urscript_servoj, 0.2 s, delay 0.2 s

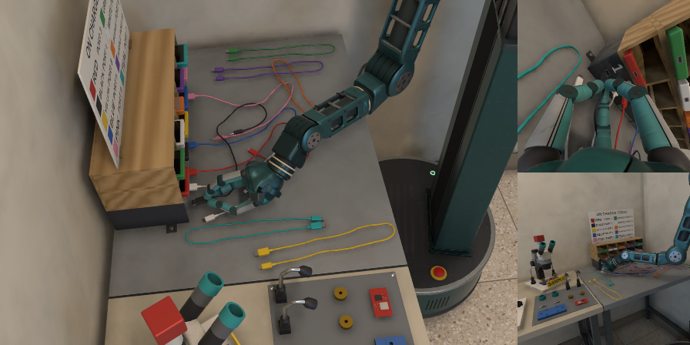R joints -47 10 85 12 -37 68, 510 374 49, 92 22 -32, 35 -83 43, 2, tips 0 -9 152, 8 5 154, -8 4 154. Torso joints 620. Base. Camera 245 1081 1058, 13 -61 -78, -99 -14 -6
servoj([-0.8273, 0.1750, 1.4828, 0.2048, -0.6468, 1.1865])
rq_move(252)
set_thumb([0.000, -0.009, 0.152])
set_index([0.008, 0.005, 0.154])
set_middle([-0.008, 0.004, 0.154])
set_torso([0.620])
set_base([0.000, 0.000, 0.0000])

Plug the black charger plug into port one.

servoj([-0.8291, 0.1694, 1.3034, 0.3674, -0.2612, 1.0494])
rq_move(255)
set_thumb([0.000, -0.007, 0.151])
set_index([0.004, 0.002, 0.151])
set_middle([-0.002, 0.001, 0.151])
set_base([0.000, 0.000, 0.0003])
